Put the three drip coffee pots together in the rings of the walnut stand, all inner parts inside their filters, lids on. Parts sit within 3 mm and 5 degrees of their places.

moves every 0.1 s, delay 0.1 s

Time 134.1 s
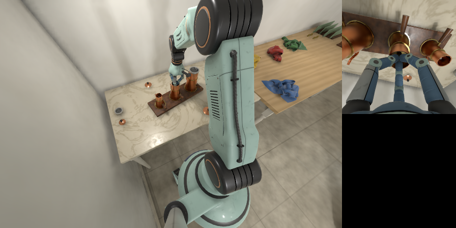C559 R504635387500600500404500472003t500491647i508505646m490506646e525526316

Rt500496500i503502500m499501500
Rt500497500
hold
R500497500i502501500
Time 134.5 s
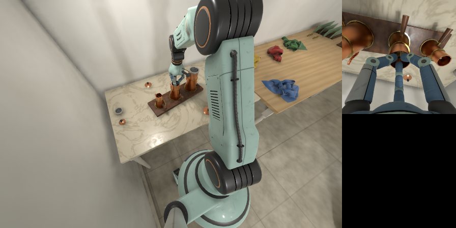C559 R504635387500600500404500472010t500487646i511506646m488507646e525526316

R500492500i502501501
R500487500t500499500m499500500
R500483500
R500485500
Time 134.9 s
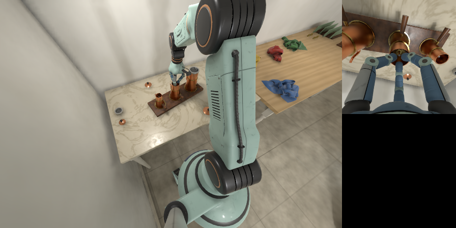C559 R504632387500600500404500472013t500486646i513507646m488507646e525525315

Rm499500501
R500499500
hold
hold
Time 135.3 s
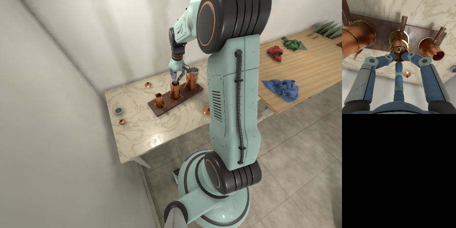C559 R504628387500600500404500472014t500485646i513508647m487507647e526524313

R508495495t500493500i505503500m495503500
R518491490
R530494484
R538501480
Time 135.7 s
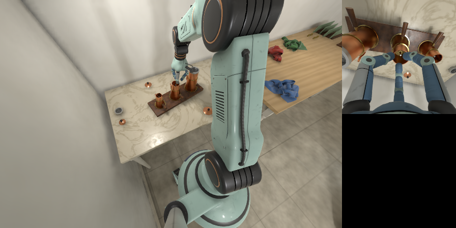C559 R510626384500600500404500472024t500479646i517510647m483510647e528521311

R542507478
R542511478
R540513478
R539515478
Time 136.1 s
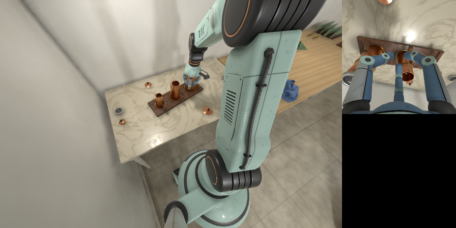C559 R528629375500600500404500472026t500478646i518510647m482510647e535516305

R540518479
R539520480
R538523480
R536526480
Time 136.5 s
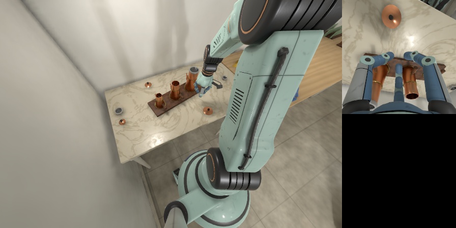C559 R546637365500600500404500472026t500478646i518510647m482510647e541514303

R534528482
R531529483
R525525487
R518521491
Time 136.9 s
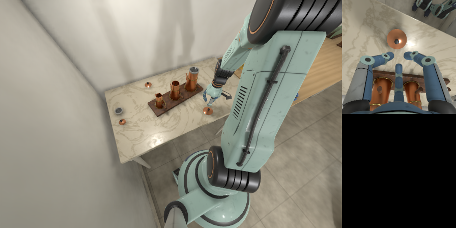C559 R559648358500600499404500472026t500478646i518510647m482510647e548517306

R509517495
R503512498
R500507499
hold
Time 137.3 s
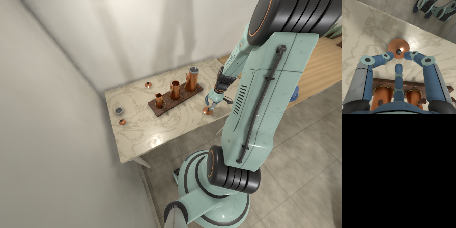C559 R564656356500600499404500472026t500478646i518510647m482510647e551520311

hold
hold
R500510501
R500520502
R500523502
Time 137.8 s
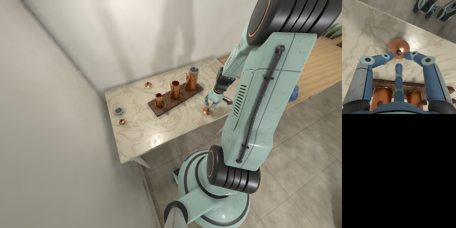C559 R564657356500600500404500472026t500478646i518510647m482510647e551521312

R500519501
R500511500
R500504499
R500501500
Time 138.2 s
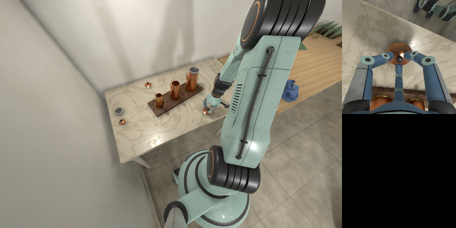C559 R564666356500600499404500472026t500478646i518510647m482510647e552526318

hold
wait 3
Rt500504500i495497500m505497500
hold
Rt500504501i495497500m505497500
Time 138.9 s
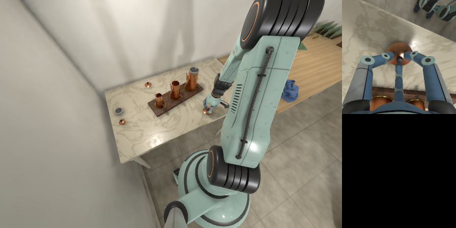C559 R564666356500600499404500472024t500479646i517510647m482510647e552526318

Rt500504500i495497499m506497499
Rt500505500i495497500m505497500
Rt500506500i499500500m501500500
Rt500505500
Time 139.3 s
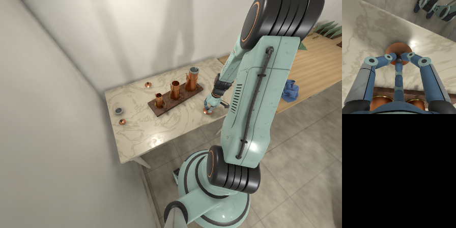C559 R564666356500600499404500472012t500485647i512507647m488506647e552526318

Rt500502498i494497497m506497497
Rt500504496i489493494m511493494
Rt500507495i486491492m514491492
R499493501i487493493m513494493
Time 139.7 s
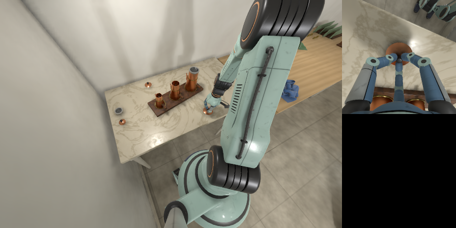C559 R564666356500600499404500472010t500486646i512506647m489506647e552526318

R499481502i488494493
R497470506
R493461512
R490457518
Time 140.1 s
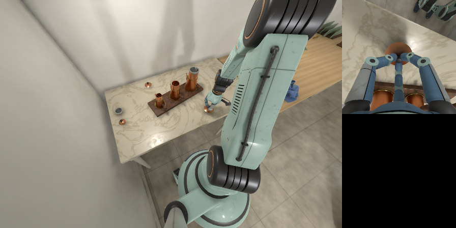C559 R563659358500600500404500472009t500487646i511506647m489505647e551522313

R488457521
R488458525
R487460527
R486462528
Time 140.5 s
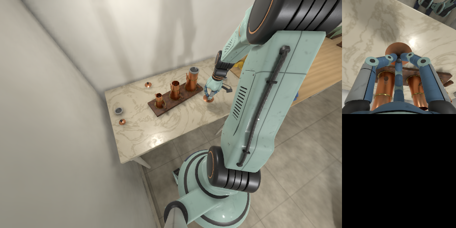C559 R559642365501600500404500472009t500487646i511506647m489505647e547516306

R484462529
R484464530
R483466532
R483469534
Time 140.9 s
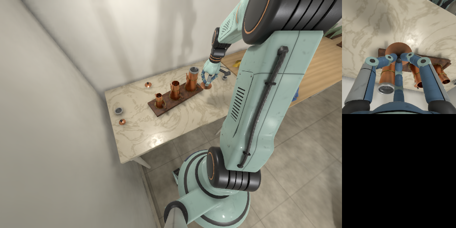C559 R551623380501600499404500472009t500487646i511506647m489505647e544516305

R482471536
R481475539
R479481540
R481490537
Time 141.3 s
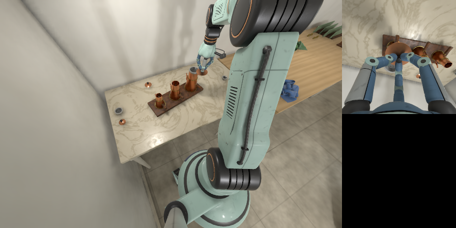C559 R543610395501600499404500472009t500487646i511506647m489505647e541521313

R484499531
R490505521i487495494
R496507509
R499505501
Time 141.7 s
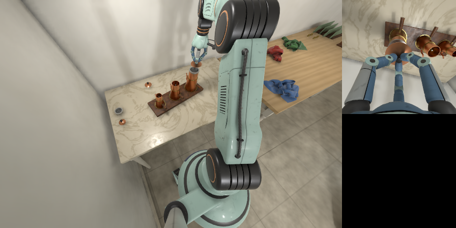C559 R536609409501600499404500472009t500487646i511506647m489505647e539531323

R500503499
R500502500
hold
hold
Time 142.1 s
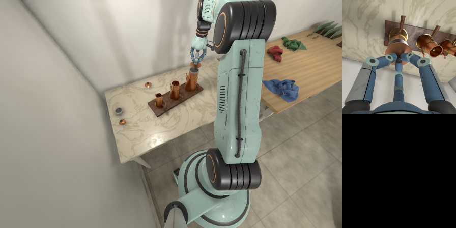C559 R536610409500600499404500472009t500487646i511506647m489505647e539531324

hold
hold
hold
R500507501500500501500
R500514502499500501500
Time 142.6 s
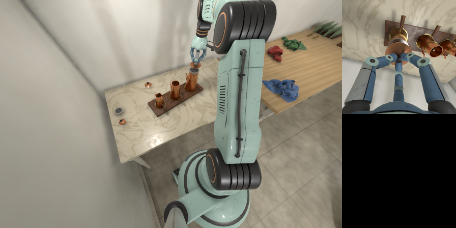C559 R536611409500600500404500472009t500487646i511506647m489505647e539531324

R500515502499500501500
R500512501
R500510500500500501500
R500508499
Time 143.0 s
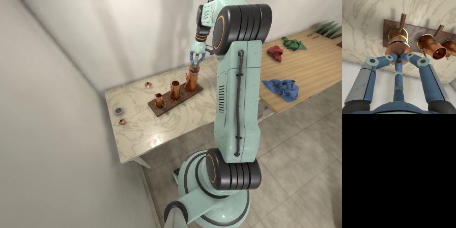C559 R535617410499600499404498472009t500487646i511506647m489505647e539533326

R500507500
R500506500
R500504500
hold
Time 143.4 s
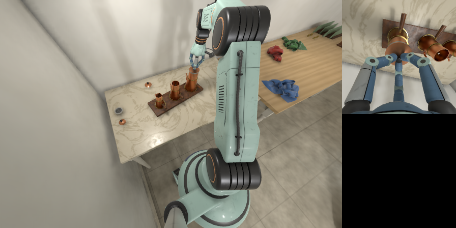C559 R535620410498600498404498472009t500487646i511506647m489505647e539534327

hold
Rt500506498i490496495m510496495
Rt500502499i497498498m503499498
Rt500499500i501501500m499501500
Rt500497500i503502500m497501500
Rt500495500i504502500m496502500
Rt500483500i515509499m485509499
Rt500480500i518511499m481512499
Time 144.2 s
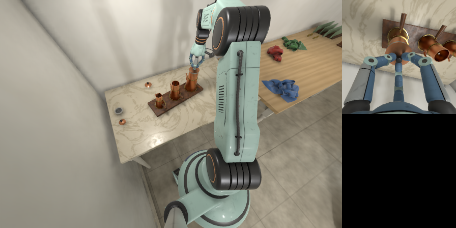C559 R535620410498600498404498472016t500483646i514508647m486507647e539534327

Ri515509500m485510500
Rt500493500i508505500
hold
R500498500
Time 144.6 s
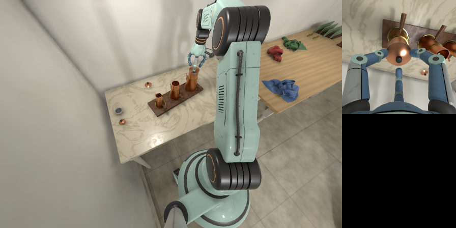C559 R535620410498600498404498472056t500464646i531518647m469518646e539534327

R500490500
R503483501
R517484505
R533490510
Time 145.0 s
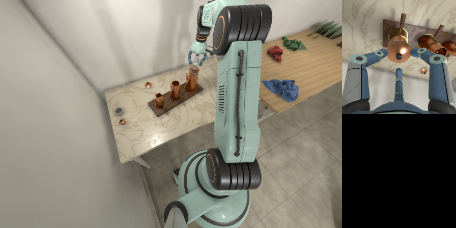C559 R536616410498600499404498472058t500463647i532518646m468518647e539533326

R544501513
R549509512
R550516508500500499500
R549519504
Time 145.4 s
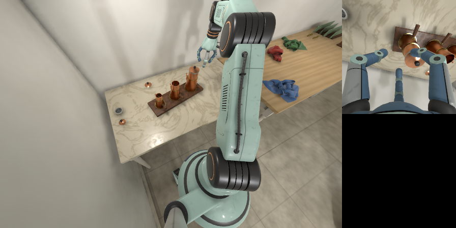C559 R553616415498600498404497472058t500463647i532518646m468518647e547539330

R547522501501500499500
R547525499
R544528495
R542531493
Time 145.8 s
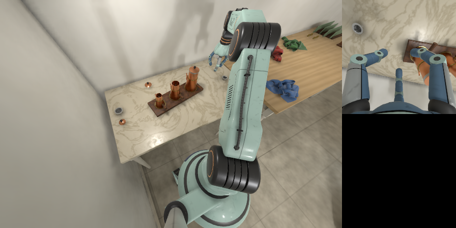C559 R575625416499600499404498472058t500463647i532518646m468518647e558545333

R540532491
R538535490
R535537489501500499500
R531538488
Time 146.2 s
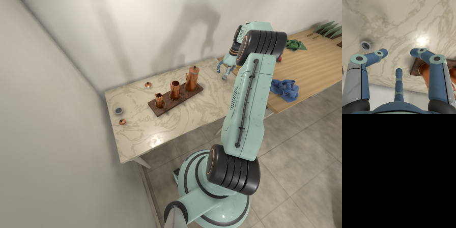C559 R593640412499600499404498472058t500463647i532518646m468518647e567550334

R524533490
R517526492
R509515496
hold
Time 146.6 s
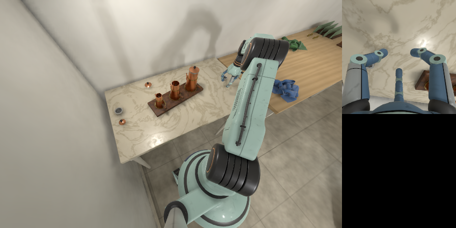C559 R604654408499600499404499472058t500463647i532518646m468518647e573556335

R500500500
hold
B501499500
B506495500
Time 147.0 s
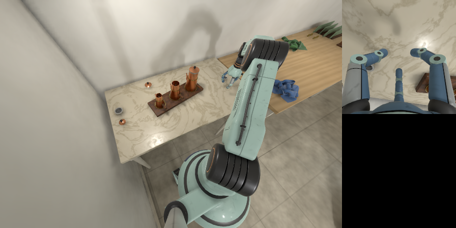C559 R605655408500600500404499472058t500463647i532518646m468518647e574556335

B515488500
B525480500
B533474500
B538471501
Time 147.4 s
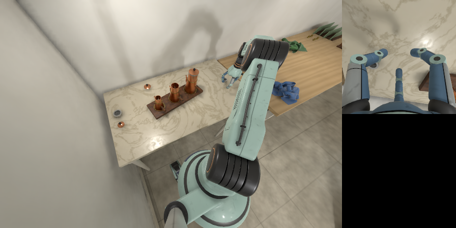C559 R605655408500600500404500472058t500463647i532518646m468518647e574556336

B537471501
B533474500
B526479500
B516487500
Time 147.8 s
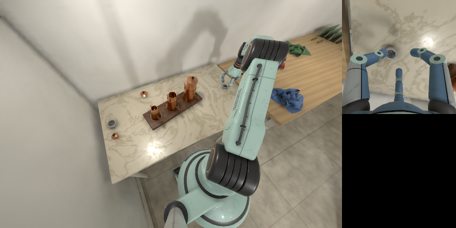C559 R605656407500600499404500472058t500463647i532518646m468518647e574556337

B506495500
hold
hold
hold
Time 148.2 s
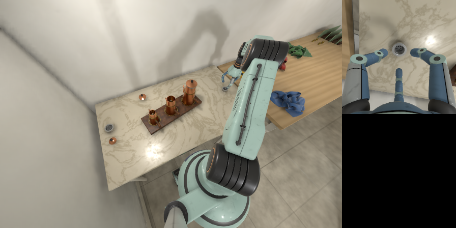C559 R605655408500600499404499472058t500463647i532518646m468518647e573556335

hold
hold
hold
hold
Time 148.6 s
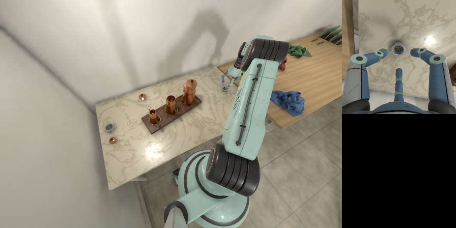C559 R605655408500600499404499472058t500463647i532518646m468518647e573556335

R500504500
R501508500
R501508500
R500506500
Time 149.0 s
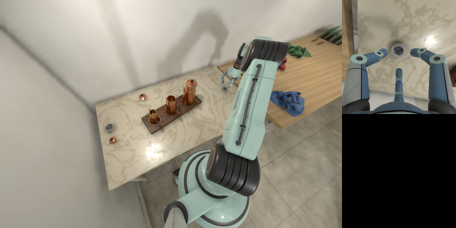C559 R605657408500600499404500472058t500463647i532518646m468518647e574557335

R500504500
hold
hold
hold
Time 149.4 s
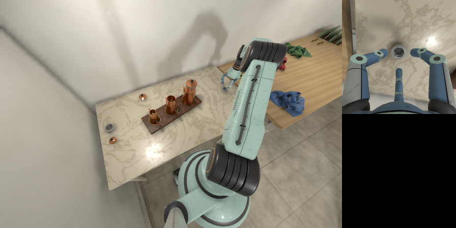C559 R605659408500600500404500472058t500463647i532518646m468518647e574558336

R500511500
R500521501
R500524501
R500520501
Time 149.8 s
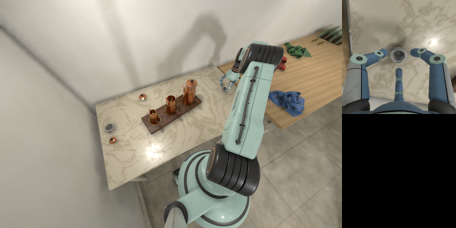C559 R605663408500600499404499472058t500463647i532518646m468518647e574561337

R499512500
hold
hold
hold
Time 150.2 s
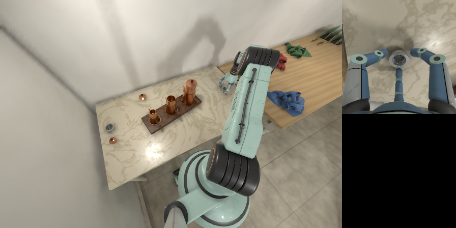C559 R605669408500600500404500472058t500463647i532518646m468518647e575564338

Rt500505500i496498500m504497500
hold
Rt500505500i496498500m504497500
Rt500505500i496498500m505498500
Rt500505500i496498500m505498500
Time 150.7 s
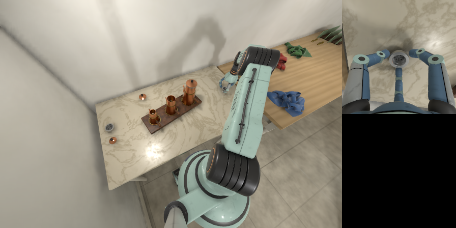C559 R605669408500600500404500472050t500468646i529517646m471516647e575564338

Rt500505500i496498500m505498500
Rt500501500i500499500m501499500
Rt500504499i495497498m506496498
Rt500508497i489494496m511493495
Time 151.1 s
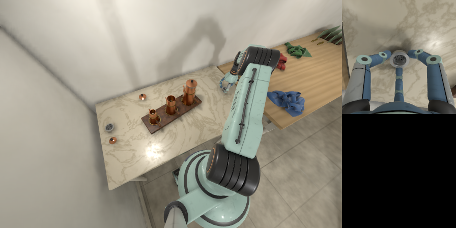C559 R605669408500600500404500472043t500472647i527515647m475515647e575564338

Rt500511495i486492494m514491493
R499495496t500511496m514492494
R496485491m513493495
R489477482
